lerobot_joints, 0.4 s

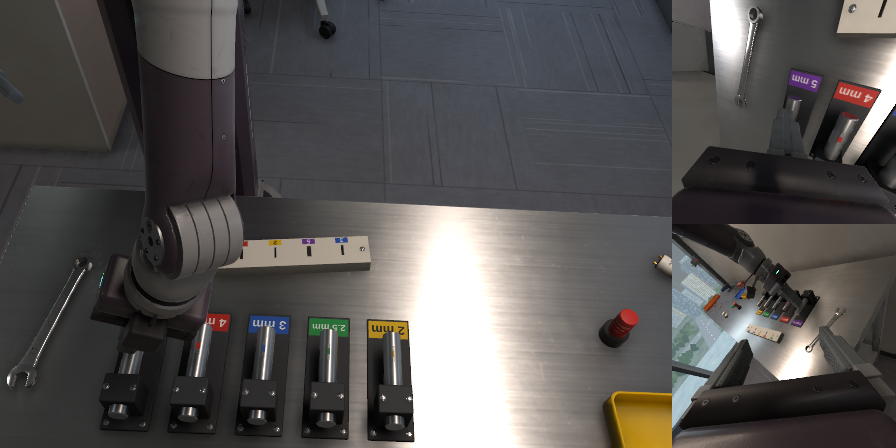R joints 20 2 83 98 -74 -68 -158, 357 -84 985, 53 76 -39, 65 -65 -38, 94. L joints 0 59 23 66 41 40 -33, 527 91 858, -2 -42 -91, -1 91 -42, 0. Torso joints 782. Camera 803 285 1443, -60 3 -80, -2 100 5
{"right_j1.pos": 19.6, "right_j2.pos": 1.6, "right_j3.pos": 83.0, "right_j4.pos": 97.8, "right_j5.pos": -73.7, "right_j6.pos": -67.8, "right_j7.pos": -158.1, "right_grip.pos": 100, "left_j1.pos": -0.4, "left_j2.pos": 59.2, "left_j3.pos": 23.1, "left_j4.pos": 66.0, "left_j5.pos": 41.0, "left_j6.pos": 40.2, "left_j7.pos": -33.3, "left_grip.pos": 0, "t1.pos": 781.8}

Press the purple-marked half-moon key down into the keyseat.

{"right_j1.pos": 19.2, "right_j2.pos": 1.9, "right_j3.pos": 82.8, "right_j4.pos": 97.4, "right_j5.pos": -73.5, "right_j6.pos": -67.7, "right_j7.pos": -157.6, "right_grip.pos": 100, "left_j1.pos": -0.4, "left_j2.pos": 62.1, "left_j3.pos": 23.0, "left_j4.pos": 63.8, "left_j5.pos": 41.4, "left_j6.pos": 39.8, "left_j7.pos": -33.8, "left_grip.pos": 0, "t1.pos": 781.0}
